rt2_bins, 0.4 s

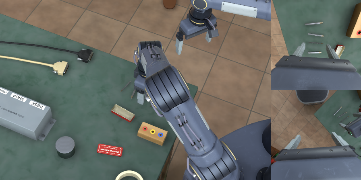R 445 25 175, 0 0 -100, 0 100 0, 110. L 426 213 37, 0 0 -100, -57 82 0, 74. Camera -312 712 1340, 48 -30 -82, -48 -88 4

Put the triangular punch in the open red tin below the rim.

0 128 128 128 128 128 128 0 128 128 112 129 129 127 83
